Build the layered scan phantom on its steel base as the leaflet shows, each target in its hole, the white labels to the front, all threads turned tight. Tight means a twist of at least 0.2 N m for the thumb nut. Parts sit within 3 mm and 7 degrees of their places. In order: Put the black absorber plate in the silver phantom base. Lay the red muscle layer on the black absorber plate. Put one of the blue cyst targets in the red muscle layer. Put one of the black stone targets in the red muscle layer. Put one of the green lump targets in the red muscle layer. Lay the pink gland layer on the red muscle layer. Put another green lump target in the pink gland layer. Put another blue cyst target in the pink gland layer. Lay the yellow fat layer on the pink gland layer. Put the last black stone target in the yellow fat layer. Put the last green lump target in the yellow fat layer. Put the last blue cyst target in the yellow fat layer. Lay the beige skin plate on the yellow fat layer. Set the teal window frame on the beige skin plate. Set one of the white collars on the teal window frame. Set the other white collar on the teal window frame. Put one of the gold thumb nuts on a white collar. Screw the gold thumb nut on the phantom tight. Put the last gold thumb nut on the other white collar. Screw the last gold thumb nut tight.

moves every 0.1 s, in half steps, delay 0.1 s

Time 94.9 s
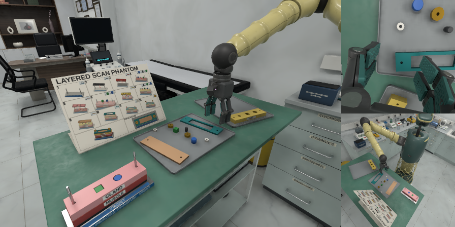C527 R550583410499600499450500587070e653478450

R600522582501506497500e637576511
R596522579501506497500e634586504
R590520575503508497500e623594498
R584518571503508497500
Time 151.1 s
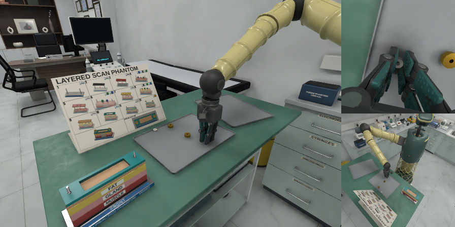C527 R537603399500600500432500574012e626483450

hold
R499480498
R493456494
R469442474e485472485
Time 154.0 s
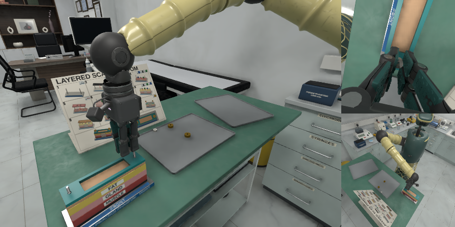C527 R471571346500600500432500574011e565472407

R507502506
R509502505
R509504505
R507504506
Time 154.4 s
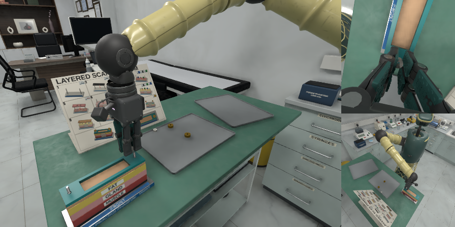C527 R473572348500600500432500574011e567471408

R505504507
R504504505
R503504501
R500504500
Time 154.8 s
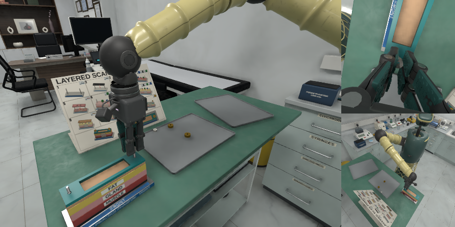C527 R474573349500600500432500574011e568471409

R499504498
R500506500
R500506500
R500508500
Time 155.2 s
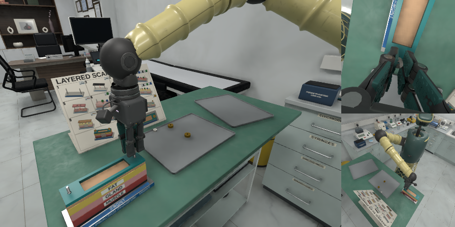C527 R474574349500600500432500574011e567472409

R500510500e497508503
R500512500e495510504
R500512500e497508503
R502512499
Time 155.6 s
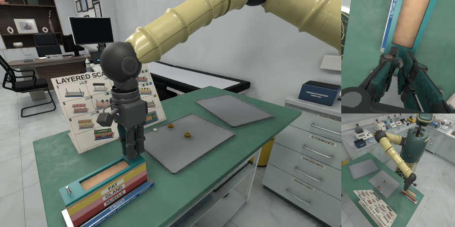C527 R474576349500600500432500574011e567473410

R502510499
R499506498
hold
hold
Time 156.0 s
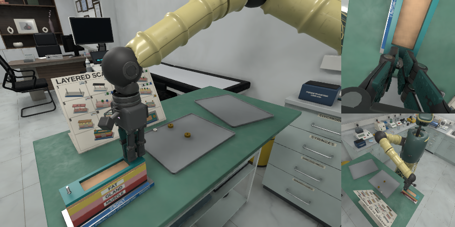C527 R474578349500600500432500574011e566474410

R500498500
hold
hold
R500500500500500500514
hold
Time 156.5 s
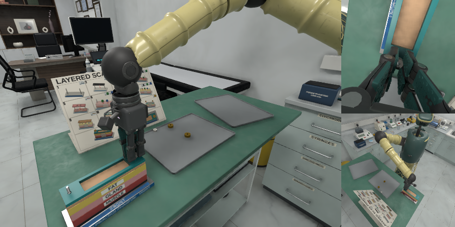C527 R474578349500600500432500574011e566474410

hold
hold
R500490500
R500472500
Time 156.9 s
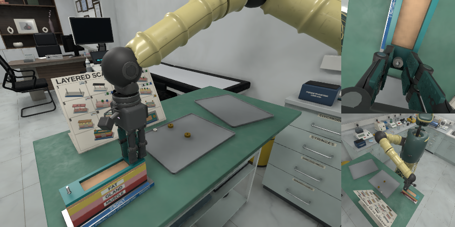C527 R474578349500600500432500574025e566474410

R501460519
R506464554500502500503e532494530
R506478586500504500500e540504544
R505498604500504500500e540512548
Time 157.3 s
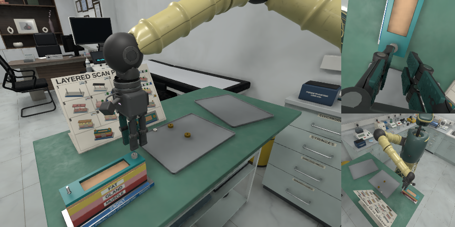C527 R475571356500600500433500574028e570472412

R506516606500504500500e537520547
R506530602500504500500e532526545
R507540599502506499500e526530541
R506546597e523532540
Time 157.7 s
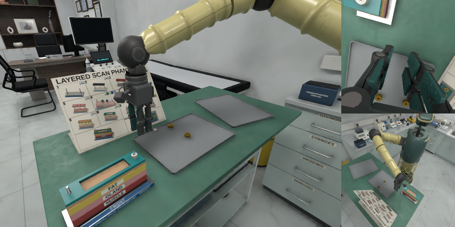C527 R476575379500600499436500577028e579476423

R505548598500504500500e523534538
R506548597500504500500e524534536
R506546597503504501500e523536534
R506546595503504501500
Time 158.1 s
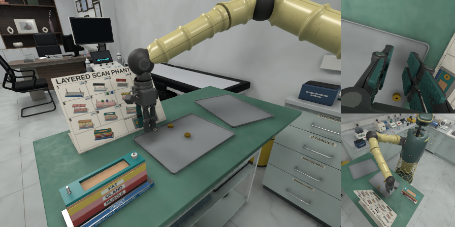C527 R478585400500600499438501579028e584483431

R505540583500504500500
R504530566500504500500
R503520542
R501508517
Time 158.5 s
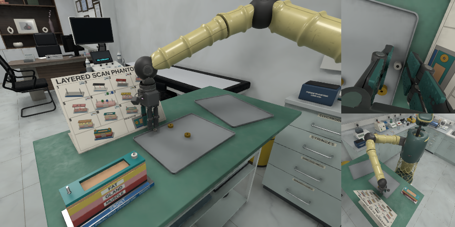C527 R479594417500600499440501580028e587490437

hold
hold
hold
hold
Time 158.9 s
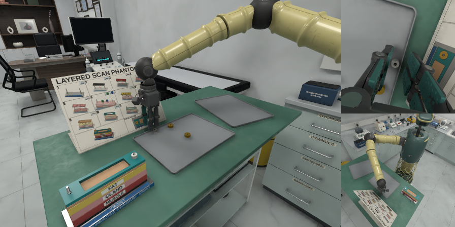C527 R479594418500600500440500580028e588490437

R501500497500486500500e504506505
R503500497500470500500
R508502499500458500500e509514511
R508502499502450499500e510518513
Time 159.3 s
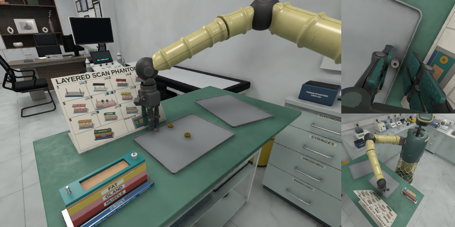C527 R479594418500600500429500571028e588491438

R508504499500446500500
R507502497500446500500
R509502496500446500500
R507502497500446500500e508512509
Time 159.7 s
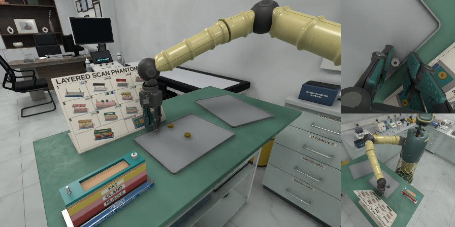C527 R481595418500600500407500537028e590494440

R508502499502446499500e509516511
R508502499502446499500
R508504499499444498500
R507502497499444498500
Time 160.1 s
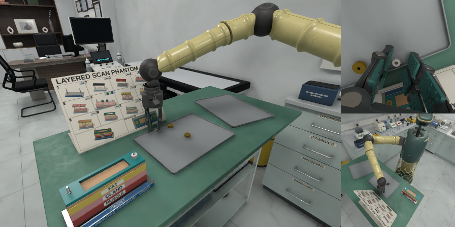C527 R483595417500600500400500497028e592497442

R507502497500446500500e511514511
R508502499500446500500e511516511
R509502501500450500500e510512509
R506502498500456500500e507510506
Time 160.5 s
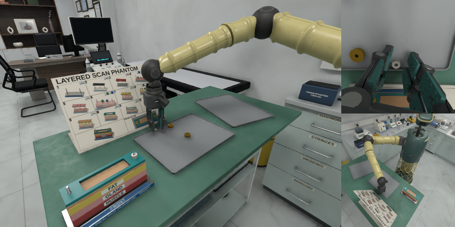C527 R485596417500600500410500457028e594500444

R505510496500470500500
R503518497500484500500
R502522499
R500520500
